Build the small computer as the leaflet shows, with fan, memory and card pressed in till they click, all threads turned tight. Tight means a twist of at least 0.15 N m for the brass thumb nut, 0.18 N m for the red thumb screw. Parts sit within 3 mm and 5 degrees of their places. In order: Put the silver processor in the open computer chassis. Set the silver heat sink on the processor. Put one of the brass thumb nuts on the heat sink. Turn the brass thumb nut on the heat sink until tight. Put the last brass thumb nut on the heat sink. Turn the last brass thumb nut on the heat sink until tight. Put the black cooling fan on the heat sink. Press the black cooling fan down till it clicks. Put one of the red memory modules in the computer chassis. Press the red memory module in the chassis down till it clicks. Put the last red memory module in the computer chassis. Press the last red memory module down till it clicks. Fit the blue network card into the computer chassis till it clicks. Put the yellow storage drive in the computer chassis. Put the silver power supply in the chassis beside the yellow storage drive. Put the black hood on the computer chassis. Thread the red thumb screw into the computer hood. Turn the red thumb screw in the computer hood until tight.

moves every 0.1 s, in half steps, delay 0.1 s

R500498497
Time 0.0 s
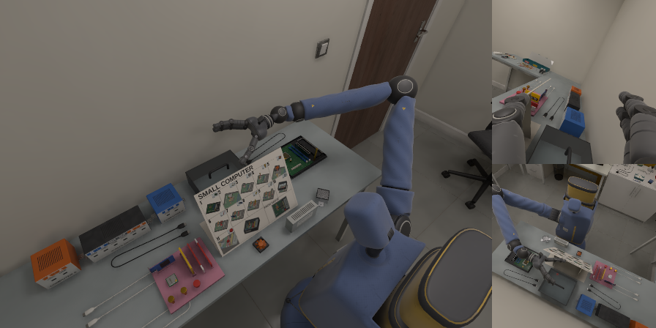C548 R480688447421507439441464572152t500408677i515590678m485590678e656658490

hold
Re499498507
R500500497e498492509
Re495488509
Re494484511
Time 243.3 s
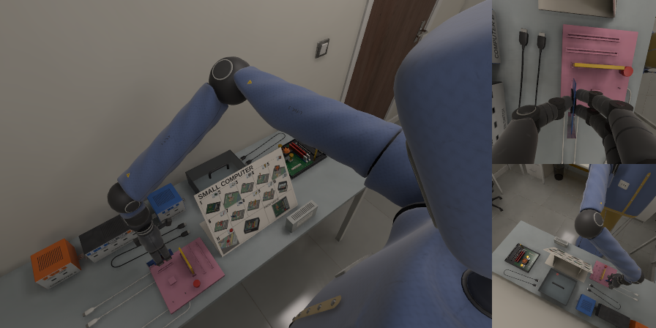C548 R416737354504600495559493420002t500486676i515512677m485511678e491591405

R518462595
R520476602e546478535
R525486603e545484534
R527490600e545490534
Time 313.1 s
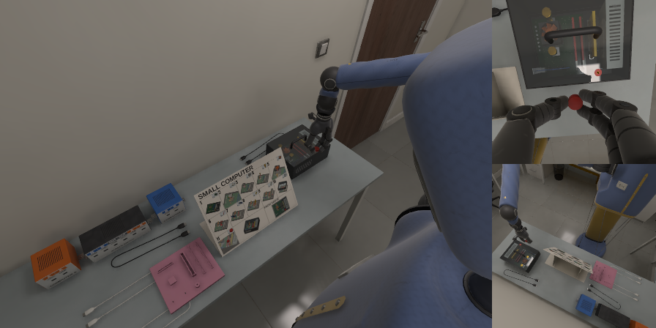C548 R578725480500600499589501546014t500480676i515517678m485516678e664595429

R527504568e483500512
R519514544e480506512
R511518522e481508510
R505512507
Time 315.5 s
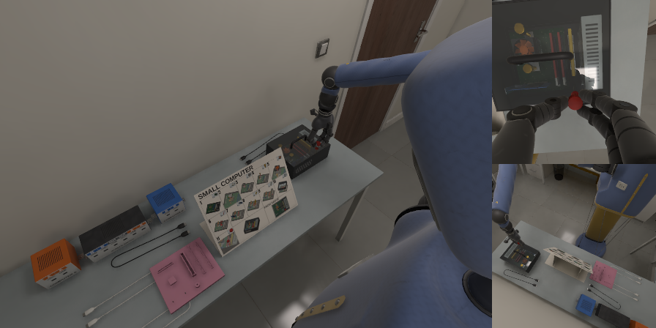C548 R583732494500600500588500547014t500480676i515517678m485516678e659596432

R498506496
R500506497
R500506497
R500506497
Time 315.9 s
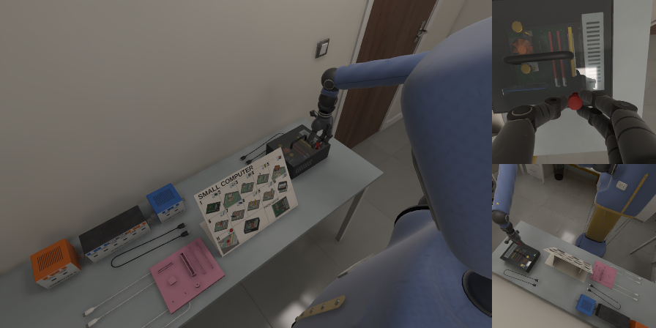C548 R583734494500600500588500547014t500480676i515517678m485516678e658597432

R500504497
R500504497
R500504497
R500504497
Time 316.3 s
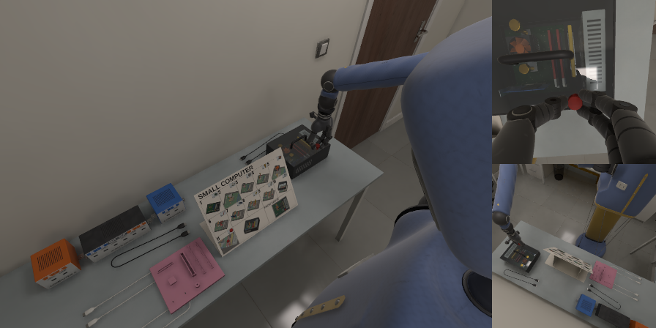C548 R583736494500600500588500547014t500480676i515517678m485516678e658598432

R500504497
R500506497
R500496497
hold
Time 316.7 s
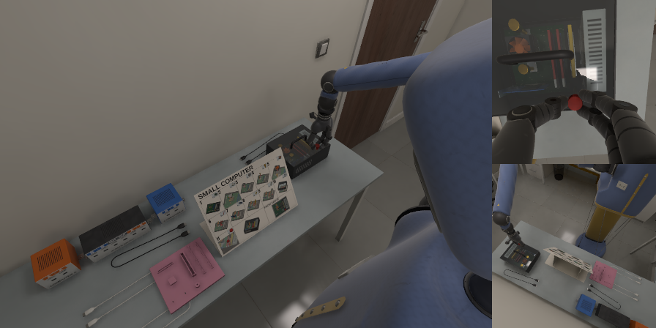C548 R583737494500600500588500547014t500480676i515517677m485516678e657598433

hold
hold
hold
hold
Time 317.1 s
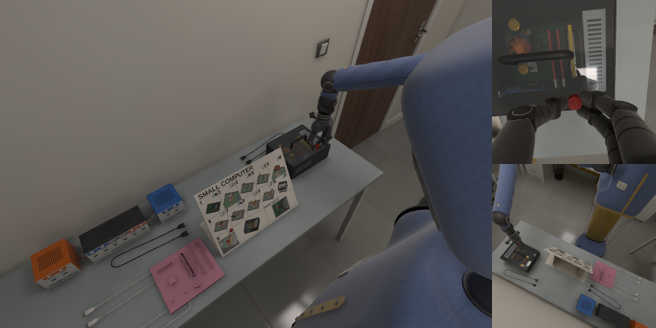C548 R583737494500600500588500547014t500480676i515517677m485516678e658598433

R500498497501516498500
R500498497501532498500
R500500497500536500500
R500500497500536500500
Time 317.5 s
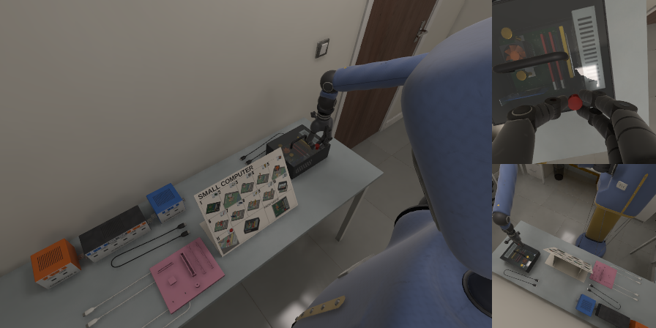C548 R583737494500600500594500533014t500480676i515517677m485516678e657598433

R500500497500536500500t500512495i500492497m500492497
R501498498500536500500
R501496498500526500500
R500492497500514500500
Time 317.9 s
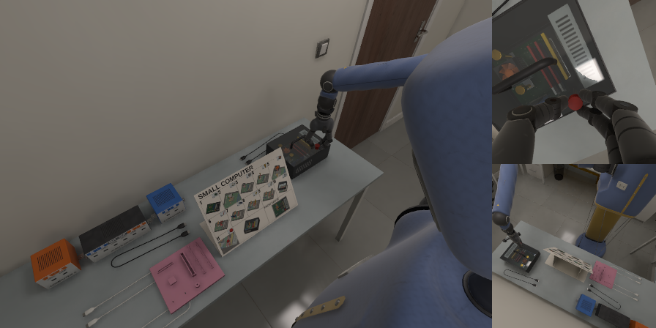C548 R583737494500600500600500507014t500480676i515517677m485516678e658600433

hold
hold
hold
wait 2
R500494497501488498500
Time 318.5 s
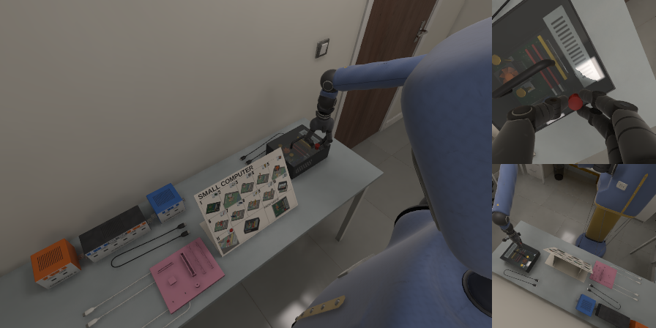C548 R583736494500600500600500504014t500480676i515517677m485516678e658600432

R501494496501476498500
R501492496500472500500
R500492497500470500500e493494505
R498492496500470500500e491492505
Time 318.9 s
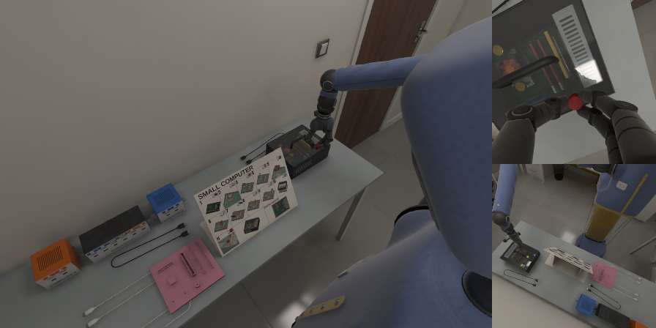C548 R583736494501600500598499518014t500480676i515517677m485516678e658599432

R498492496500470500500
R501494496500472500500
R501496496500474500500
R501496496500484500500
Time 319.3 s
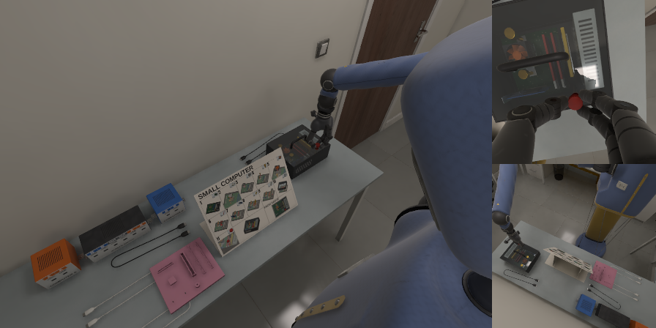C548 R583735494501600501592499540014t500480676i515517677m485516678e658598432

R501496496500494500500
hold
hold
R500498497
R500500497
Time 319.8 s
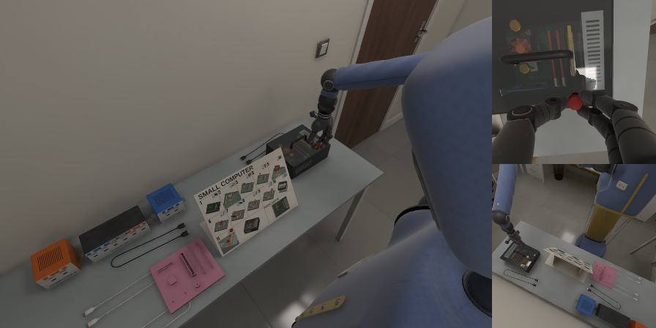C548 R583735493500600500589499546014t500480676i515517677m485516678e658598432

R500502497
R500502497
R500504497
R500506497
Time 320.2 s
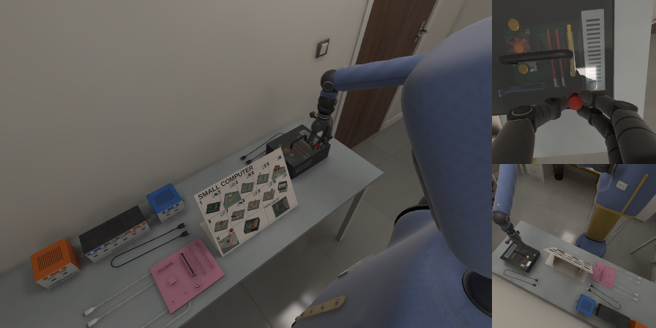C548 R583736494501600500589499546014t500480676i515517677m485516678e658598432

R500506497
hold
hold
R500496497
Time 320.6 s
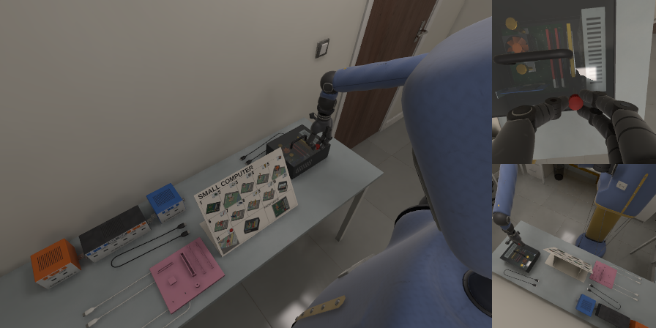C548 R583737494501600500589499546014t500481676i515518678m485516678e657599433

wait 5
R498498496500516500500
R498498496499530502500
R500500497499536502500
R500500497500538500500
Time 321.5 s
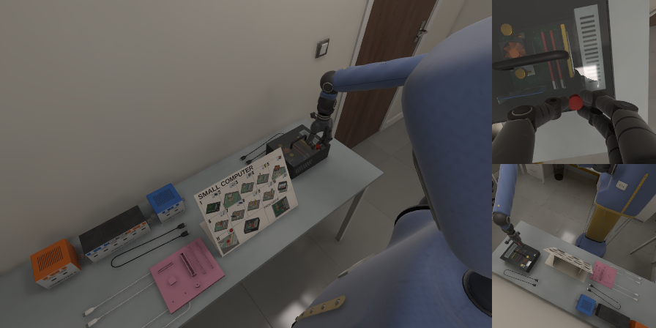C548 R583737494500600500593500536014t500481676i515518678m485516678e657599433

R498500496500538500500
R498498496500534500500
R501496496500524500500
R501492496502514501500
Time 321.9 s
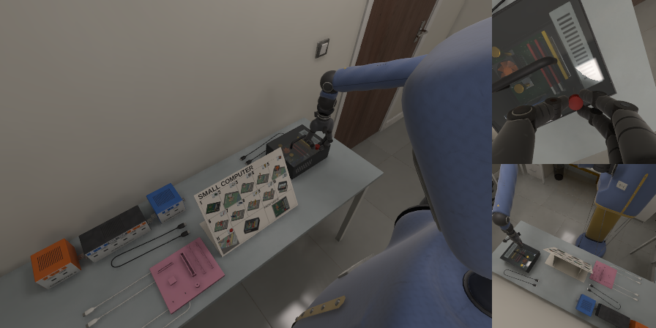C548 R583737494500600500600500510014t500481676i515518678m485516678e657600433

R499492494502508501500
hold
R498492496500500500500
hold
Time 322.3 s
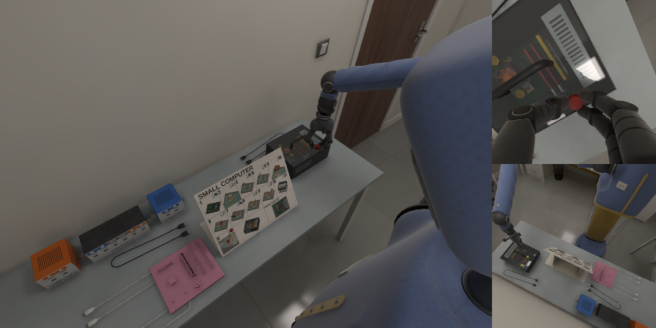C548 R583737494500600500600500503014t500481676i515518678m485516678e659600432

hold
R498494496500516500500t500509497
R498498496500534500500m500492497
R498498496500556500500i500492497e491502505
R500498497500574500500t500508498i500493498m500493498
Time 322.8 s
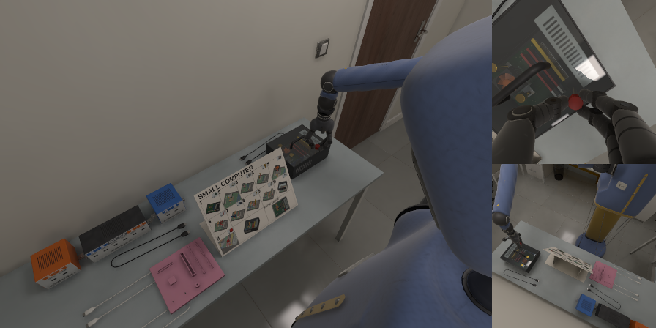C548 R583737494500600500600500490014t500481676i515518678m485516678e658601432

R500496497500586500500m500494498
R500498497500592500500
R500498497500594500500t500508497
R501498496500596500500
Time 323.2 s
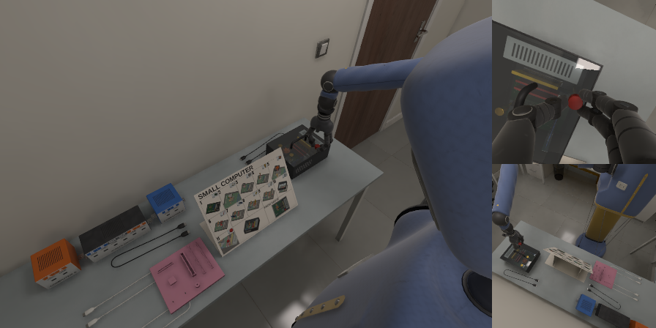C548 R583737494500600500576500435014t500480676i515518678m485516678e659602432

R501498496500596500500e495508503
R501498496500596500500
R501498496500594500500
R502498494498596499500
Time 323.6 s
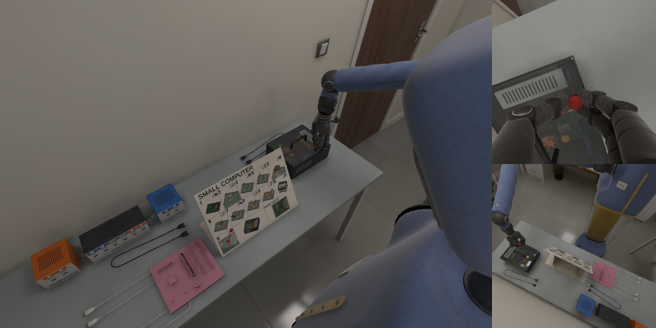C548 R583737495499600500514500401014t500480676i515517678m485516678e660604431

R502498494498596499500
R502498494500594500500e495504503
R501498493500596500500
R501498493500596500500
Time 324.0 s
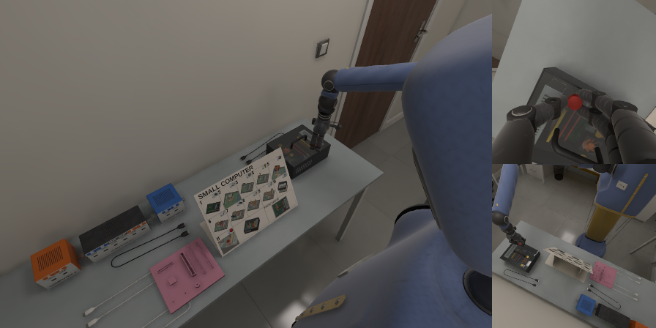C548 R584737495500600500445500416014t500480676i515517678m485516678e660605431

R501498493500594500500
R502498491500596500500
R502498491500596500500
R499498492499594502500e495506503
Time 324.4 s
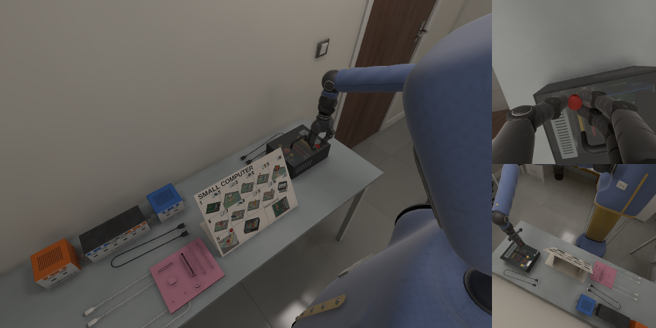C548 R584737494500600501404500473014t500480676i515517678m485516678e661607430

R499496492499594502500
R498498490500596500500
R498498490500596500500
R498496490500596500500
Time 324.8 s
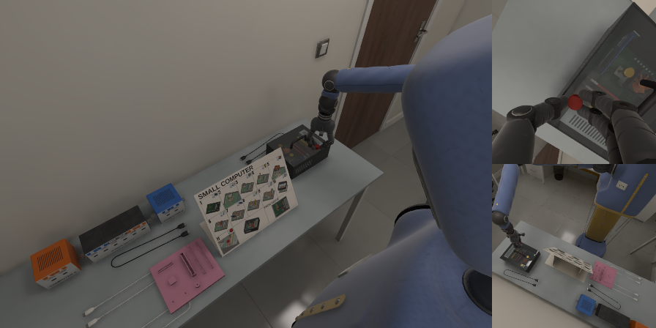C548 R584737494500600500410500543014t500480676i515517678m485516678e662609430

R496496492500596500500e497506500
R496498492500594500500e496504502
R495498493500594500500e497508500
R495496493500594500500e493510502
